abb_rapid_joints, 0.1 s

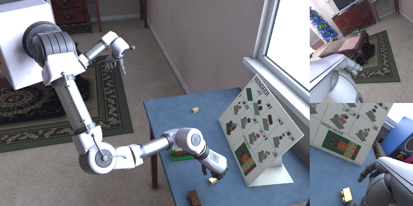R joints -9 39 89 9 -55 61, 421 -574 807, 5 5 -100, 66 -75 0, 30, tips 15 15 125, 23 77 126, 5 44 74, -11 40 66, -27 37 59. L joints 18 -1 96 140 104 -98, 520 273 865, 13 1 -99, 4 -100 0, 96, tips 15 12 123, 26 -105 124, 5 -106 125, -16 -106 122, -40 -102 103. Torso joints 493. Base. Camera -181 -999 1664, 49 64 -59, 79 -61 -2
T_ROB_R: MoveAbsJ [-9.5,38.9,89.4,9.1,-55.1,61.3], vmax, fine, tool0;
T_ROB_R: g_MoveTo 30.0;
T_ROB_R: Set_thumb [15.1,15.3,124.8];
T_ROB_R: Set_index [23.2,77.1,125.8];
T_ROB_R: Set_middle [5.0,43.5,74.0];
T_ROB_R: Set_ring [-11.3,40.2,65.8];
T_ROB_R: Set_little [-27.0,37.3,59.2];
T_ROB_L: MoveAbsJ [17.8,-1.2,95.6,140.1,104.2,-98.2], vmax, fine, tool0;
T_ROB_L: g_MoveTo 96.0;
T_ROB_L: Set_thumb [15.0,12.0,123.1];
T_ROB_L: Set_index [25.9,-105.4,124.4];
T_ROB_L: Set_middle [5.0,-106.2,125.3];
T_ROB_L: Set_ring [-16.1,-106.4,121.7];
T_ROB_L: Set_little [-39.7,-102.1,103.2];
Set_torso [493.1];
Set_base [0.0,0.0,0.0];

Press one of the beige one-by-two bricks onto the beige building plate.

T_ROB_R: MoveAbsJ [-6.8,35.6,87.6,3.6,-56.3,49.0], vmax, fine, tool0;
T_ROB_R: g_MoveTo 30.3;
T_ROB_R: Set_thumb [14.7,16.1,124.8];
T_ROB_R: Set_index [23.4,77.2,125.8];
T_ROB_R: Set_middle [5.0,43.5,74.1];
T_ROB_R: Set_ring [-11.4,40.2,65.9];
T_ROB_R: Set_little [-27.1,37.7,58.8];
Set_base [0.0,0.1,0.0];
